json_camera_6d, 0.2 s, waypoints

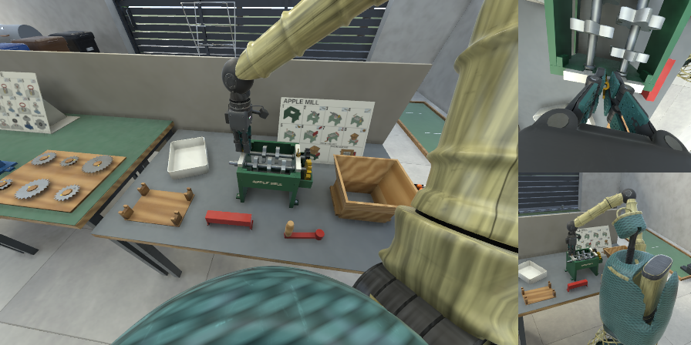R -57 -95 628, 0 70 71, -22 70 -68, 10. Base. Head -19 46. Camera 600, 0 -70 -72
{"arm": {"position": [-0.057, -0.095, 0.628], "rotation": [0.975, 0.161, -0.154, -0.222, 0.695, -0.683], "gripper": 0.010}, "base": [0.000, 0.000, 0.000], "head": [-0.331, 0.799]}

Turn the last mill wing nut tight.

{"arm": {"position": [-0.058, -0.096, 0.626], "rotation": [0.999, -0.021, 0.026, 0.034, 0.713, -0.700], "gripper": 0.045}, "base": [0.000, 0.000, 0.000], "head": [-0.330, 0.799]}
